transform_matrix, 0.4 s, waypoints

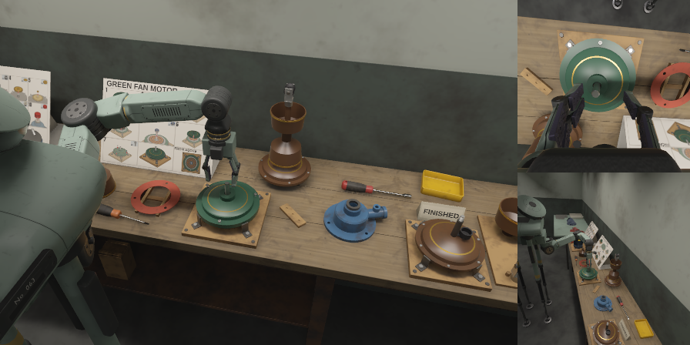R 617 -233 160, 0 1 -100, -9 100 1, 66. Base. Camera -224 -529 934, 74 16 -65, 22 -98 1
matrix: -0.996 -0.089 -0.004 0.617 -0.089 0.996 0.005 -0.233 0.003 0.006 -1.000 0.160; gripper: 0.066
base: 0.000 0.000 0.000

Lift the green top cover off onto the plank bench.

matrix: -1.000 -0.010 0.003 0.619 -0.010 1.000 0.000 -0.248 -0.003 0.000 -1.000 0.114
